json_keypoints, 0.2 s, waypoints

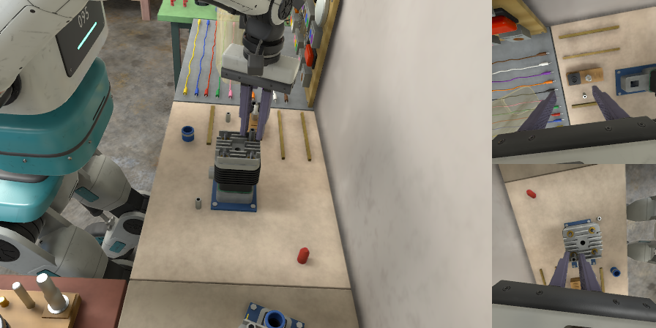R 457 -38 163, 0 0 -100, -96 30 0, 22. L 460 220 139, 0 0 -100, 0 -100 0, 86. Base. Camera 417 -621 644, 4 71 -70, 100 2 8
{"right": {"points": [457.5, -37.8, 283.2, 477.7, -44.1, 163.2, 437.3, -31.6, 163.2]}, "left": {"points": [460.1, 219.4, 258.9, 460.4, 167.0, 138.7, 460.4, 272.8, 139.1]}, "base": [0.0, 0.0, 0.000]}

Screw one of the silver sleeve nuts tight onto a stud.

{"right": {"points": [457.8, -37.2, 283.5, 477.5, -29.9, 163.5, 438.0, -44.8, 163.5]}, "left": {"points": [459.8, 219.1, 259.0, 460.0, 166.7, 138.8, 460.0, 272.4, 139.2]}}
